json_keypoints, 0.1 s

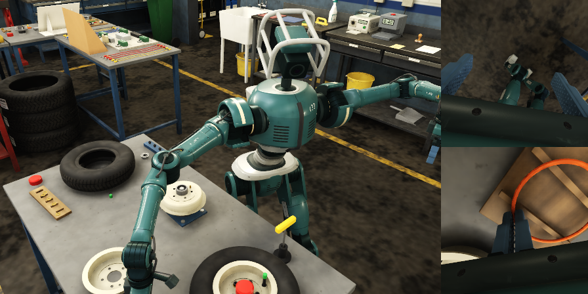R 449 -648 34, 0 -1 -100, 94 -33 0, 4. L 373 428 245, 0 0 -100, 52 -85 0, 110. Base. Camera 1072 -686 922, -79 32 -53, 37 93 1
{"right": {"points": [449.4, -646.8, 153.7, 437.5, -643.6, 33.7, 460.1, -651.6, 33.7]}, "left": {"points": [373.2, 428.0, 364.9, 407.1, 372.9, 244.8, 339.3, 483.7, 245.0]}, "base": [0.0, 0.0, 0.000]}

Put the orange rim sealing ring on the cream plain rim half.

{"right": {"points": [449.6, -646.5, 160.2, 439.7, -643.9, 40.2, 458.6, -650.5, 40.2]}, "base": [-0.1, 0.0, 0.000]}
